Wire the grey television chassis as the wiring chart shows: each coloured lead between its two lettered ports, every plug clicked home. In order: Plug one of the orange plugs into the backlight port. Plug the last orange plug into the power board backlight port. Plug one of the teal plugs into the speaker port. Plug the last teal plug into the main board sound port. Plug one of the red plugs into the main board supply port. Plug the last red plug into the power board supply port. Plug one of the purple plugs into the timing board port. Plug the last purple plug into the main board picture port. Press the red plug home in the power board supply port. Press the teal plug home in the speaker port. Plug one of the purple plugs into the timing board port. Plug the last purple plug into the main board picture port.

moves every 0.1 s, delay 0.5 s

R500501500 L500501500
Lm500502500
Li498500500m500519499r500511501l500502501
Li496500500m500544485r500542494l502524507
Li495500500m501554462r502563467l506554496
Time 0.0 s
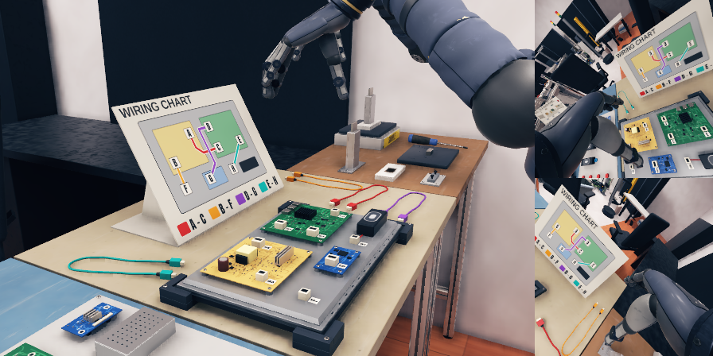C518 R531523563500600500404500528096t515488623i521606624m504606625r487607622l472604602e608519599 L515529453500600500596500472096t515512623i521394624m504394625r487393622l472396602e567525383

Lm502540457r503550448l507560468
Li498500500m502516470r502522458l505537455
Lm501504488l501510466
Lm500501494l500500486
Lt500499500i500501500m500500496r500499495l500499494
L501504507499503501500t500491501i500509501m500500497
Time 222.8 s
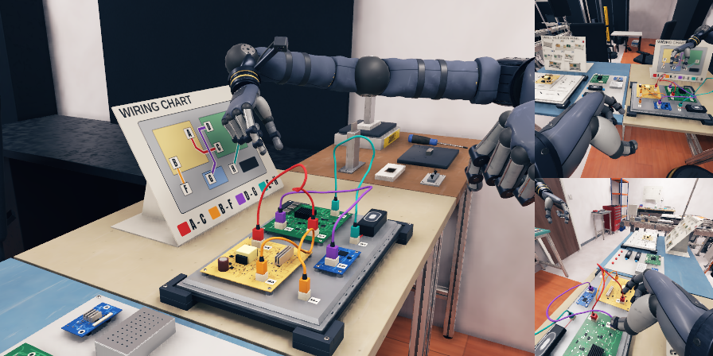C518 R500556473547581466454490412036t515512625i515583625m506543574r490541566l478539560e558533540 L559540366504581558600501491037t515489624i515417626m507456574r490459566l478460559e654533341

R500501500
hold
hold
hold
hold
hold
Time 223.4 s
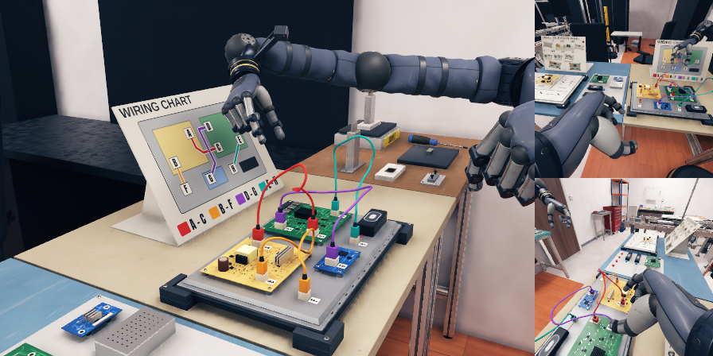C518 R500552473548581466454491412040t515509624i515585625m506543574r490541566l478539560e558531539 L559540366504581558600501491037t515489624i515417626m507456574r490459566l478460559e654533341

hold
hold
hold
hold
hold
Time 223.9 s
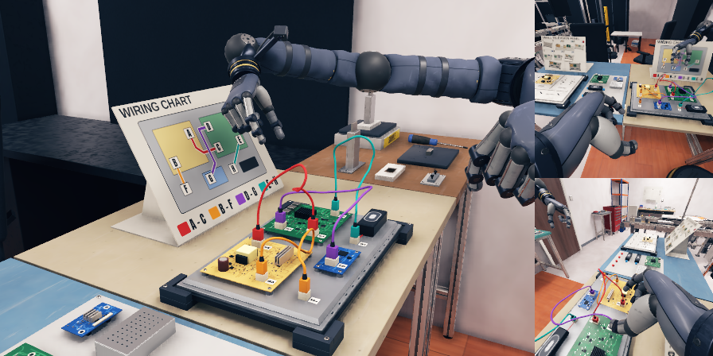C518 R500552473548581466454491412040t515509624i515585625m506543574r490541566l478539560e558531539 L559540366504581558600501491037t515489624i515417626m507456574r490459566l478460559e654533341

hold
hold
hold
hold
hold
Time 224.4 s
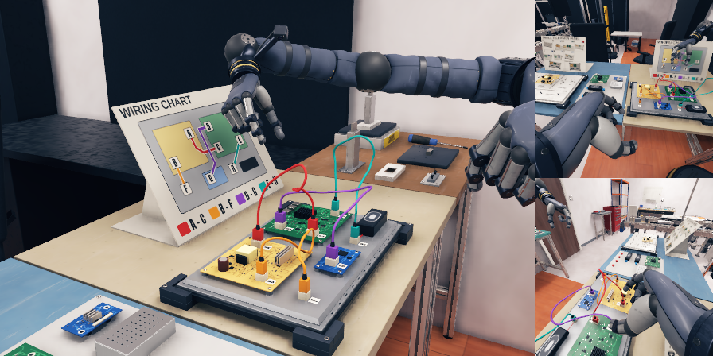C518 R500552473548581466454491412040t515509624i515585625m506543574r490541566l478539560e558531539 L559540366504581558600501491037t515489624i515417626m507456574r490459566l478460559e654533341

done
